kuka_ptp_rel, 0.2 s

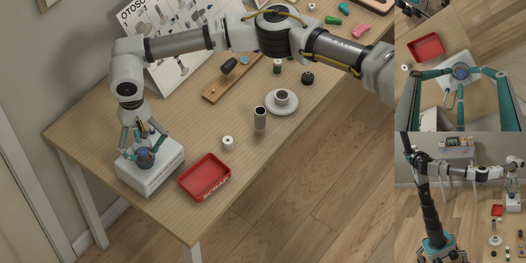R joints 75 41 -82 52 -98 82 -165, 664 -338 927, 0 0 -100, 100 -7 0, 47, tips 0 -29 198, 27 15 199, -25 15 199. Torso joints 462. Base. Camera 362 588 2350, 9 -57 -82, -99 -8 -6

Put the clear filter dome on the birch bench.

PTP_REL {A1 2.33, A2 1.81, A3 0.73, A4 2.41, A5 0.21, A6 3.06, A7 13.67}
GRIP(32.0)
SET_thumb({thumb_x 0.0, thumb_y -0.5, thumb_z 0.9})
